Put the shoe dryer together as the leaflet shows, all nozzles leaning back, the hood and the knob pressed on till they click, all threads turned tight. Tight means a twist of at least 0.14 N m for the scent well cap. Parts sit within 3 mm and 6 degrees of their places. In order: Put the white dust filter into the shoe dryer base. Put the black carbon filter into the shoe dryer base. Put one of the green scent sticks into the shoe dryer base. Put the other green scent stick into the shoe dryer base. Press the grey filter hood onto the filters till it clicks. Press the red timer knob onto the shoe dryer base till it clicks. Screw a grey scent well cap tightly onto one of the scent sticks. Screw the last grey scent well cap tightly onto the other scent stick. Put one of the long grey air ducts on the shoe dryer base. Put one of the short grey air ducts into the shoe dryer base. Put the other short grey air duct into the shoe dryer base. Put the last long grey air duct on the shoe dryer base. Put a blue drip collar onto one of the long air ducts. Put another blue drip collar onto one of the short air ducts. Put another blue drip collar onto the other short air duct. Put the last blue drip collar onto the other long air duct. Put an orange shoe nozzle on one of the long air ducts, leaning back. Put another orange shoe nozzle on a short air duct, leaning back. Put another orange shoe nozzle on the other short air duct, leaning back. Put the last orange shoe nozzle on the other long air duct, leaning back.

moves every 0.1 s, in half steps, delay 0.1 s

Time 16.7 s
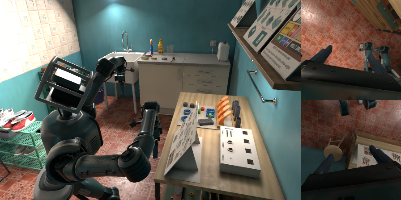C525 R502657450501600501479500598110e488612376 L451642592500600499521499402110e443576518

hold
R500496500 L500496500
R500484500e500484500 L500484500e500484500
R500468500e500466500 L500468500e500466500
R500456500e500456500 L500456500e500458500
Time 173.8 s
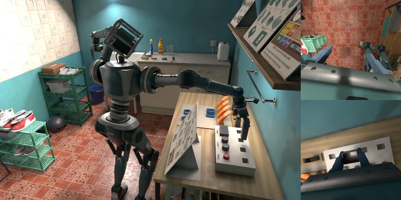C525 R642664508542590490475500403039e547591506 L386616712500600499587499451110e436549657

R472502400
R472500400
R475502410
R478508421
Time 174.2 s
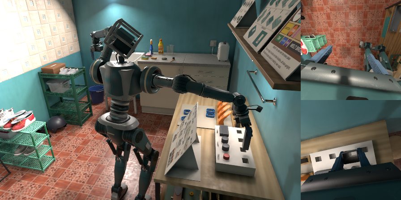C525 R635664483541590489475500403039e539597500 L386616712500600499587499451110e436549657

R486522451
R495536482
R500534498
R500522500
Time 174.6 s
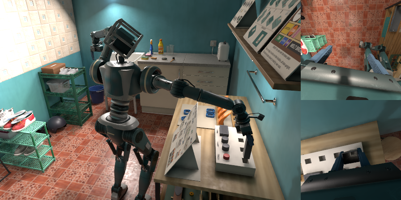C525 R632670474541590489475500403039e539602499 L386616712500600499587499451110e436549657

hold
hold
hold
R500502500
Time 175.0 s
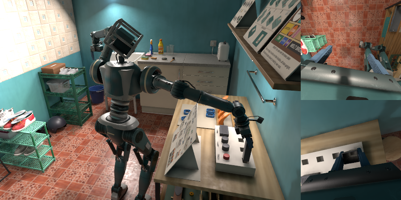C525 R632672474541590489475500403039e539602499 L386616712500600499587499451110e436549657

R500504498
R502506498
R502510498
R500512500
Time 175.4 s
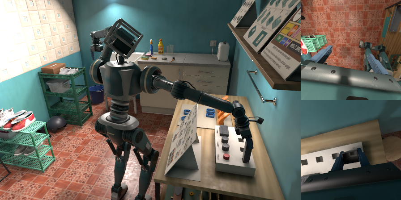C525 R632673474541590489475500403039e539603499 L386616712500600499587499451110e436549657

R500510500
R500510500
R500510500
R500512500500498498500
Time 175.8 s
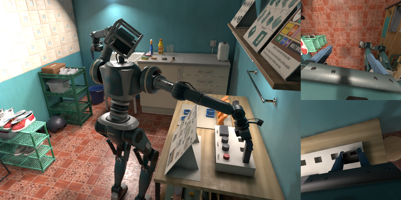C525 R632676474541590489475500403039e540604499 L386616712500600499587499451110e436549657

R500512500
R500510500e498514496
R502510500
R502512500
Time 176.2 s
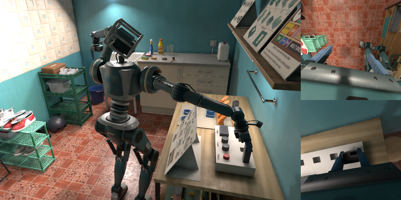C525 R632678474542590490476500403039e540606498 L386616712500600499587499451110e436549657

R500512500
R500510500
R500510500
R502512500
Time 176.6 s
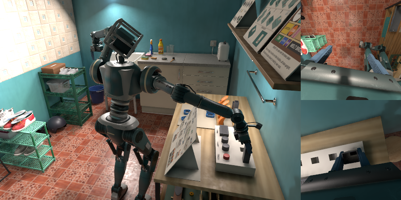C525 R632681474542590489476500403039e540608498 L386616712500600499587499451110e436549657

R502512500
R502508500
hold
hold
R500502500
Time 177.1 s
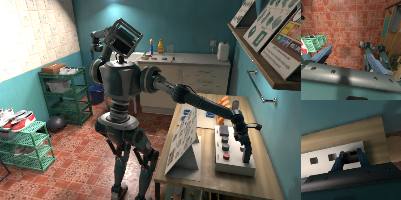C525 R632682474542590489475500403039e541608499 L385616712500600499587499451110e436549657

hold
hold
hold
R500500500
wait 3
R500500500500500500510
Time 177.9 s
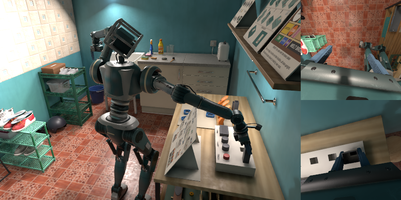C525 R632682474542590489476500403039e540608498 L386616712500600499587499451110e436549657

R500500500500500500509
hold
hold
hold
R500492500
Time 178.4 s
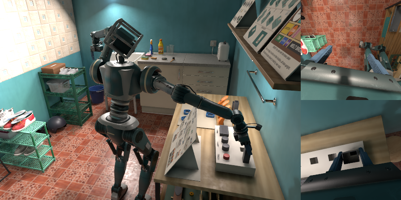C525 R632682474542590489476500403048e540608498 L386616712500600499587499451110e436549657

R500478498
R500458500
R502442504
R506448524500500502500
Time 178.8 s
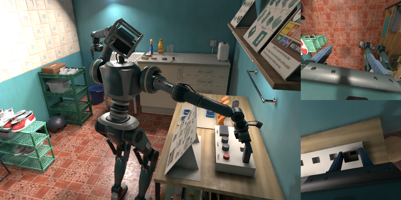C525 R632675474542590489475500403048e539603498 L386616712500600499587499451110e436549657

R514470553
R520486575502500504500
R520496581502500506500e519484515
R521500585
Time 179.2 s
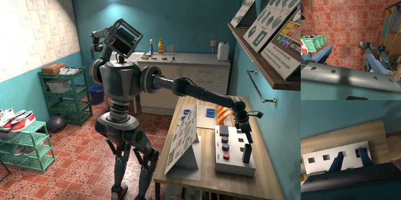C525 R635669486540591490475500403048e542597501 L386616712500600499587499451110e436549657

R520498583500500504503
R521498585502500504500
R520500583502500504500
R522500583500500504500
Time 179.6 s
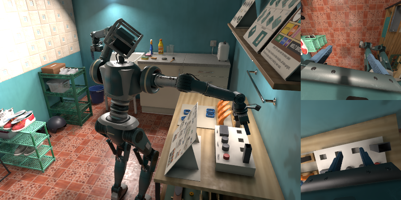C525 R640669505537592491475501403051e549594506 L386616712500600499587499451110e436549657

R520500583500500506500e536506523
R518502583502500506500
R515504583502500504503
R508510582502498504500
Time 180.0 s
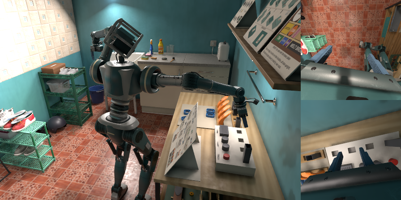C525 R644669521534594492475501403051e555595510 L386616712500600499587499451110e436549657

R503518584502498506500
R503524584502500506500
R508526582500500504500
R516528577500500504500
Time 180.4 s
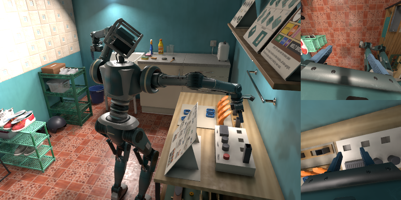C525 R645674542530595493475501403054e564599518 L386616712500600499587499451110e436549657

R524528576502500506500
R528528576
R530528576502500504500
R530528574500500504500
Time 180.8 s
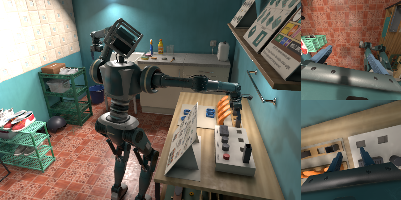C525 R649679557527596494475501403054e571606525 L386616712500600499587499451110e436549657

R530528574500500504500
R525526566
R520522555502498502500
R515520533
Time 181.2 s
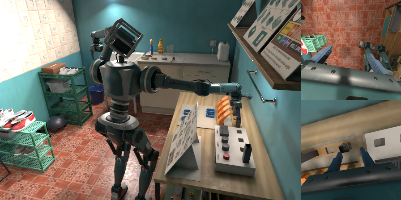C525 R656686575523597495475501403054e579619542 L386616712500600499587499451110e436549657

R507518513500500500500
R502512502
hold
hold
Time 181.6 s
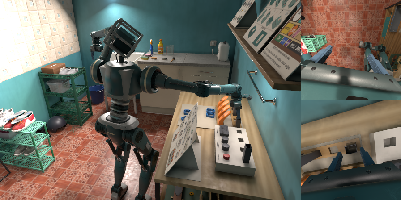C525 R657689578522597495475501403054e580621544 L386616712500600499587499451110e436549657

R500502500
R500512500
R502522500
R502530500498500500500
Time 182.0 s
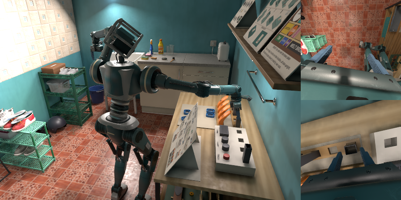C525 R657691578523597495475501403054e580621544 L386616712500600499587499451110e436549657

R500534500
R500526502
R502516500
hold
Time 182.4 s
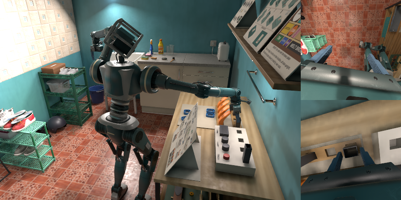C525 R657698578522597495475500403054e580624547 L386616712500600499587499451110e436549657

hold
R500500500500500500460
R500500500500500500460
R500500500500500500460
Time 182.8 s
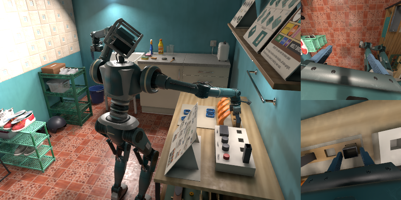C525 R657698578522597495475500403049e581624547 L386616712500600499587499451110e436549657

R500500500500500500460
R500500500500500500490
R500500500500500500490
R500500500500500500490
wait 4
R500484500
R498468498
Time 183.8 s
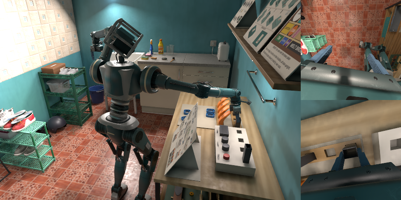C525 R657698578522597495475500403039e581624547 L386616712500600499587499451110e436549657

R489456483
R479450464
R472450448
R467452440
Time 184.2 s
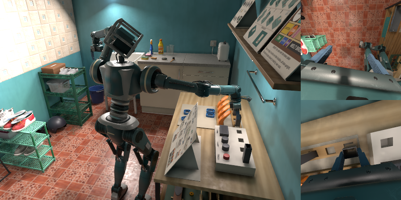C525 R654688572523597495475500403039e577616536 L386616712500600499587499451110e436549657

R465456433
R466464426e465454443
R470476422
R474486420
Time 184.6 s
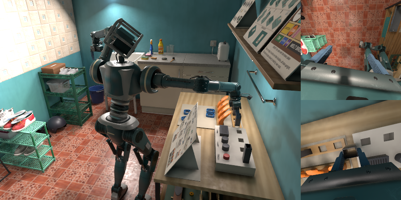C525 R647679557523597495475500403039e569605523 L386616712500600499587499451110e436549657

R475494416
R477498414
R477500414
R477500416
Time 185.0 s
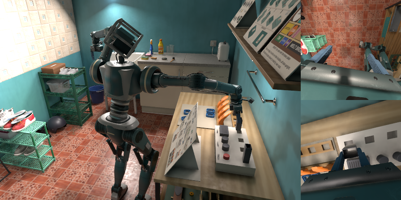C525 R642677538523597495476500403039e562597516 L386616712500600499587499451110e436549657

R478500417e466490471
R477500414498502500500e464494471
R479498413
R483496415
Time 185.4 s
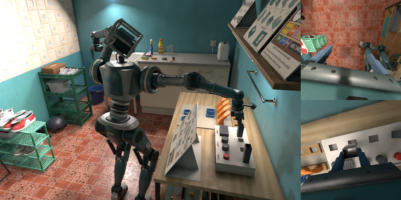C525 R637677519523597494475500403039e555595510 L386616712500600499587499451110e436549657

R489492417
R494492422500500498500
R497508440
R499524464
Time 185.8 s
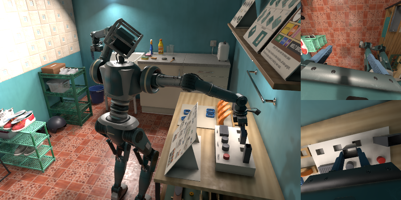C525 R635676503523597494475500403039e551596507 L386616712500600499587499451110e436549657

R501524484
R502518496
R500510500
hold
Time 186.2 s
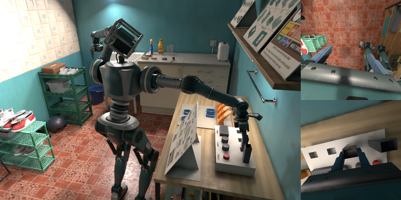C525 R635681498523597494475499403039e553599507 L386616712500600499587499451110e436549657

hold
hold
R500502500
R500506502502500502500
R502510502
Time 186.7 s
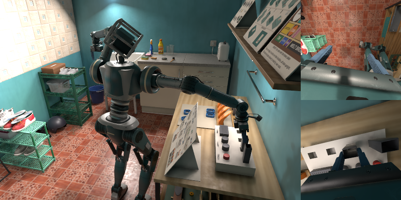C525 R635682498523597494475500403039e553600507 L386616712500600499587499451110e436549657

R502510500
R500512500
R500512500
R500510500
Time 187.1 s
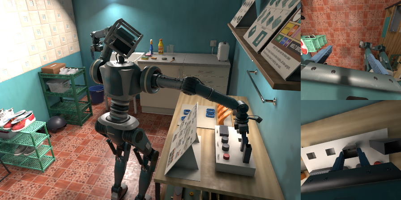C525 R635684498523597494475500403039e554601508 L386616712500600499587499451110e436549657

R500510500
R500512500
R500512500
R500510500
